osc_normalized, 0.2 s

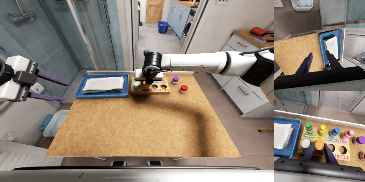R 559 -58 64, 47 0 -88, 1 -100 0, 39. L 406 327 165, 40 -21 -89, 91 0 40, 60. Base. Head 0 50. Camera 147 0 477, 64 0 -76, 0 -100 0

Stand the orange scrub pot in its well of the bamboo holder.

[0.001, 0.001, -0.029, 0.000, 0.000, 0.000, 0.41, 0.000, 0.000, 0.000, 0.000, 0.000, 0.000, 0.06, 0.000, 0.000, 0.000, 0.000, 0.000]
